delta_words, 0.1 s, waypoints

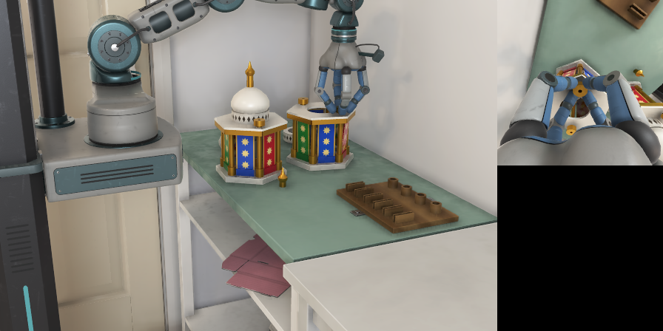R 220 390 1562, 0 100 0, -100 0 -6, 19, tips 0 -19 156, 19 0 156, 0 19 157, -19 0 157. Base. Camera 1304, 0 33 95, 100 1 0

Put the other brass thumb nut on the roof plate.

R up 1 cw 3 close 14t500513493i478500487m501477487r523500487 B500500500
